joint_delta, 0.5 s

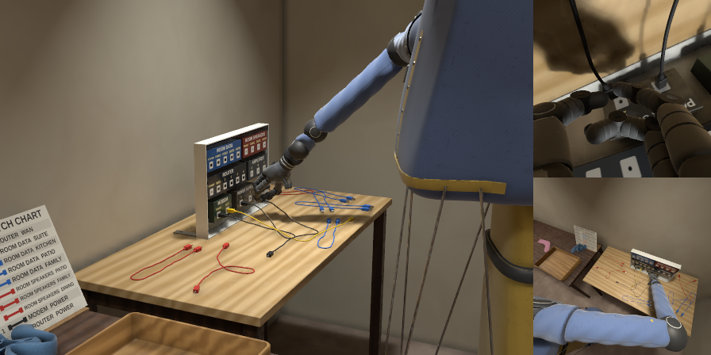R joints 15 88 -59 90 -6 -13 40, 638 -867 901, 63 -18 -76, 60 74 32, 0, tips 0 -30 165, 15 -3 168, -15 -25 119. Torso joints 915. Base. Camera 289 1586 1573, 12 -96 -23, -99 -13 0

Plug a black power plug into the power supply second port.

R501496501495507501488500t500515495i500479484m500500500 B500500500
